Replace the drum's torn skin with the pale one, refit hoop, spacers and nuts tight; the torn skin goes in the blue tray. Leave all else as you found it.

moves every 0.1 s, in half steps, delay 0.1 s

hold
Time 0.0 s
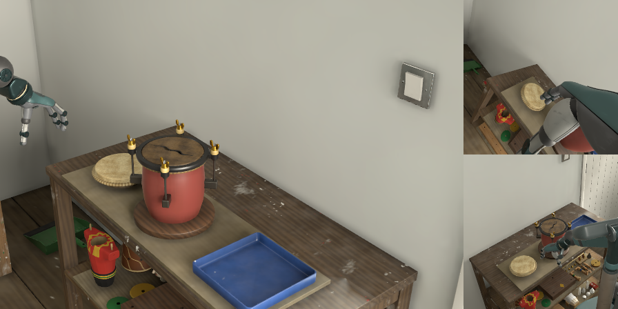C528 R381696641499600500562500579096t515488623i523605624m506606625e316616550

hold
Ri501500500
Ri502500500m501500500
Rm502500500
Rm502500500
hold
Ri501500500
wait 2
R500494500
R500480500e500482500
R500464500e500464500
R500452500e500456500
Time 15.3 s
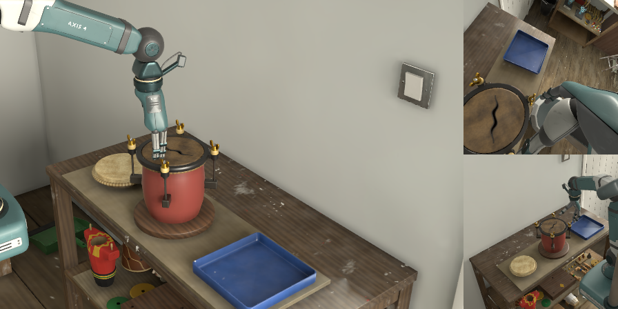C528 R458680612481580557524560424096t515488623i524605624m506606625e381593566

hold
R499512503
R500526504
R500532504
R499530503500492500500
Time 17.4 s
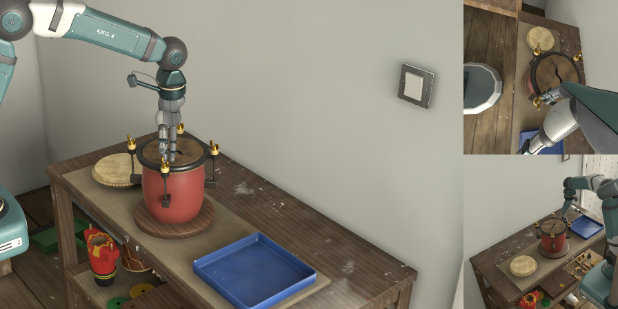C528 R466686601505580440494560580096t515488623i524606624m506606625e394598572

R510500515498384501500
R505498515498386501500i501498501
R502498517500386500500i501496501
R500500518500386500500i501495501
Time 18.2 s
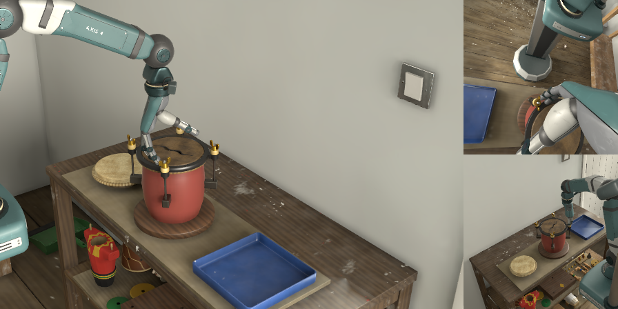C528 R470686611559580512422561485096t515488623i525603624m506606625e389596572

R503500501500496500500i500491502
hold
Ri500494501
R504496498500508500500
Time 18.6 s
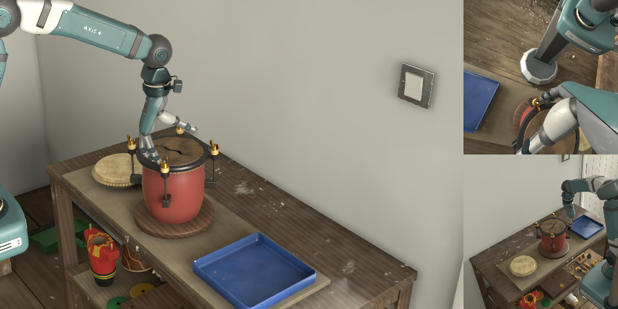C528 R470686611557580518424560476096t515488623i524600626m506606625e389596571

R504484491500538500500i500494501
R505474484500572500500i500494501
R502476474500598500500i500495501
R500486469500610500500i500508499
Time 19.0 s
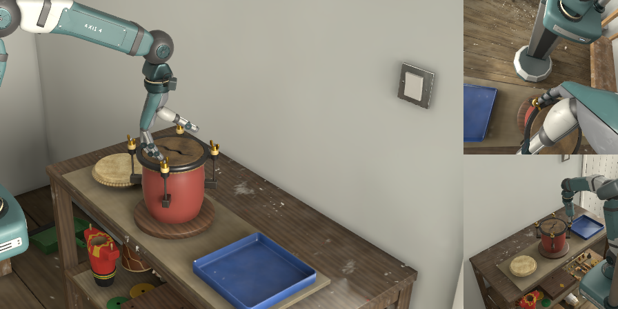C528 R470683609560580502420560497096t515488623i524594627m506606625e389596571

R495494469500614500500i500511498
R489498470500612500500i500511497
R482500473500614500500
R477500478500614500500
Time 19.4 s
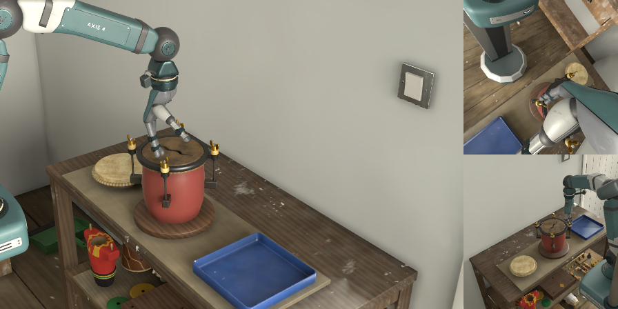C528 R469681600542580457444560557096t515488623i524603625m506606625e390596571

R473500482500614500500
R470500489500614500500
R467500497500614500500
R468500503500612500500
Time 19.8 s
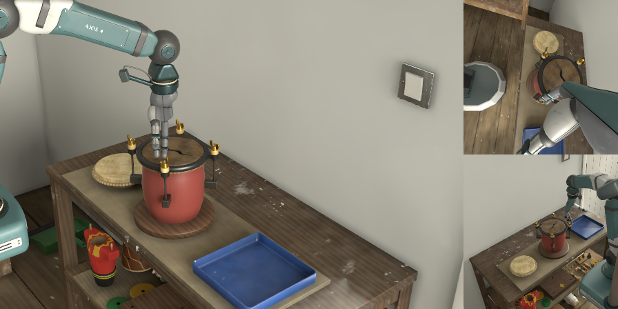C528 R461681596495580440507560580096t515488623i523602626m506606625e388595569

R469500509500612500500
R470500515500614500500
R475500522500614500500
R481500528500614500500
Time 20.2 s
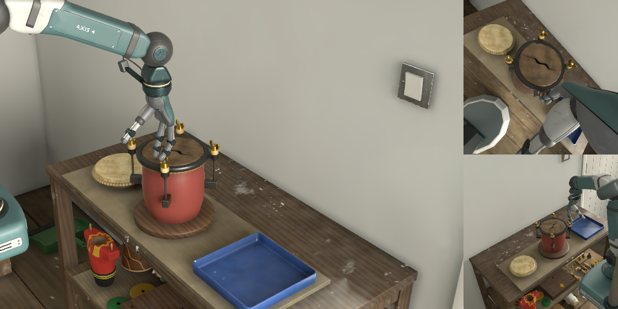C528 R452682599451580464564560547096t515488623i523602626m506606625e384594567

R487500531500614500500
R492498533500614500500
R499498534500614500500
R507500532500614500500
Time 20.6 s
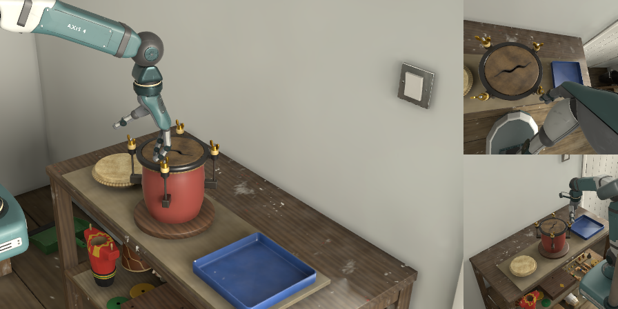C528 R449681607441580513578560482096t515488623i523602626m506606625e381593566

R515502529500614500500
R520500526500614500500
R524500521500614500500
R529500517500614500500
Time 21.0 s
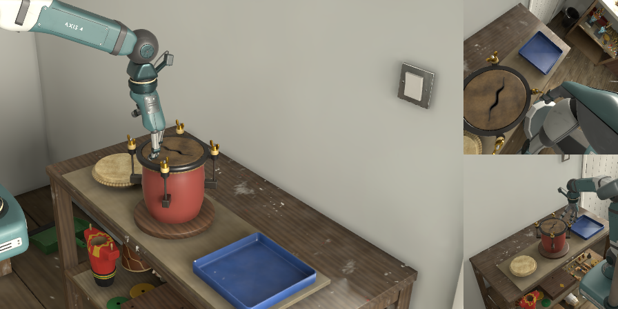C528 R453681615471580553538560430096t515488623i523602626m506606625e380593566

R532504510500614500500
R533510503500612500500
R529520496500604500500
R526526494500590500500
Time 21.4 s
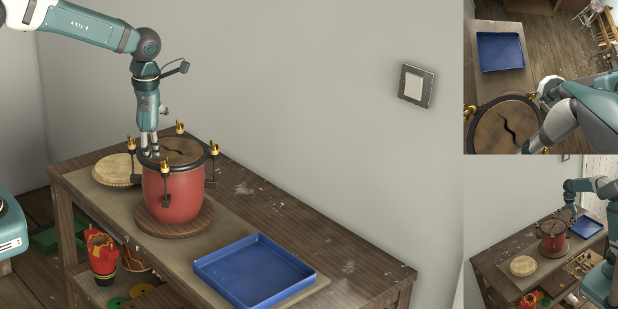C528 R461682618521580556472560425096t515488623i523602626m506606625e383594569

R515520495500554500500
hold
hold
hold
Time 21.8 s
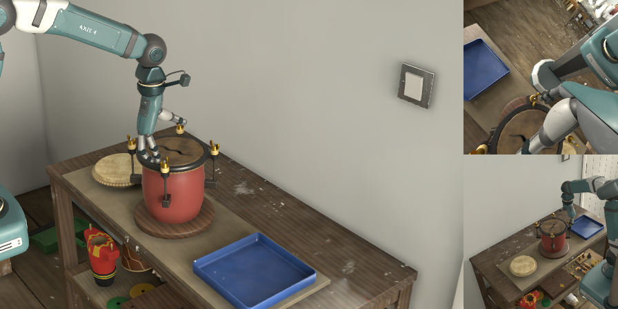C528 R466686616542580542443560443096t515488623i523602626m506606625e386595571

R495500496500456500500
R491500491500410500500
R486498489500392500500
R484498490502392499500
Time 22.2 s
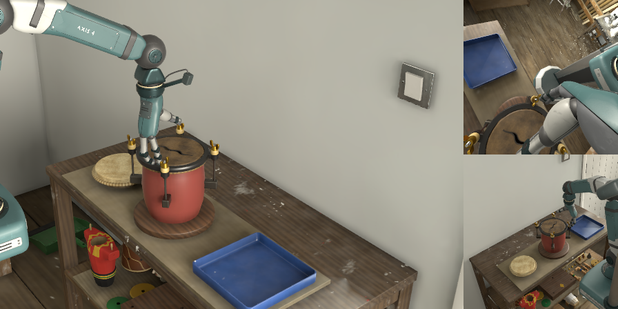C528 R464686616526580554465560428096t515488623i523602626m506606625e385595569

R486500489500390500500i502506498
R488498486500388500500i503506498
R493498486502388499500i503506498
R495500485502390499500i504506498
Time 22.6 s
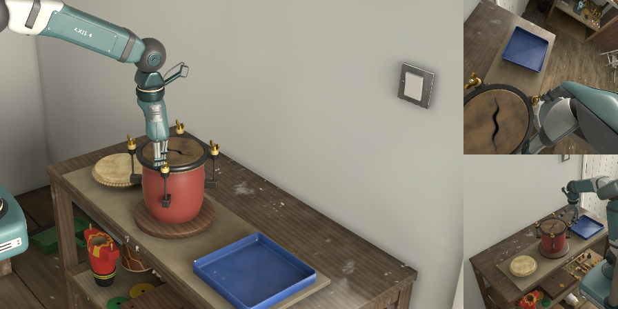C528 R459686613478580556528560425096t515488623i522603625m506606625e385594568

R497500481500390500500
R500500482500388500500
R505500484502388499500
R508500485502388499500
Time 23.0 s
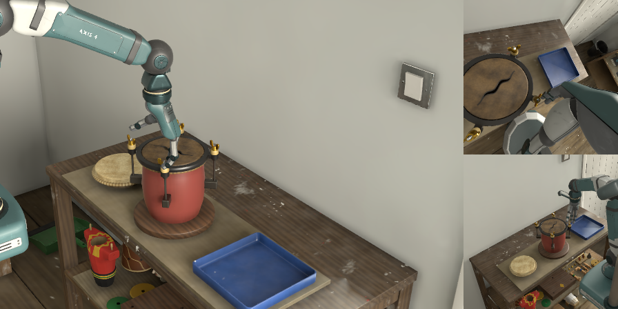C528 R456686608444580522574560471096t515488623i523608624m506606625e387595568

R511500486500388500500i503501500
R512500487500388500500i503500500
R515500490500390500500
R515500495500388500500i503499500
